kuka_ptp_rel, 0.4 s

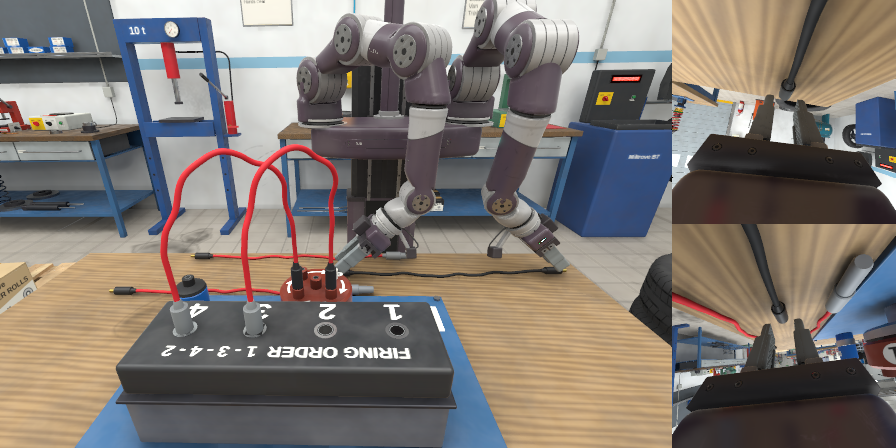R joints -41 62 27 94 128 -44 3, 308 -136 39, 1 -71 -71, 100 2 0, 29. L joints 2 49 51 94 77 -47 19, 294 356 37, -2 71 -70, -100 -3 1, 29. Torso joints 851. Base. Camera 961 -129 425, -91 -3 -41, -3 100 -1

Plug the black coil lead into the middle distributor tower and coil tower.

R: PTP_REL {A1 -0.07, A2 2.99, A3 0.05, A4 -2.56, A5 -0.36, A6 0.29, A7 0.58}
L: PTP_REL {A1 0.04, A2 3.39, A3 -0.02, A4 -2.98, A5 -0.09, A6 -0.15, A7 0.33}
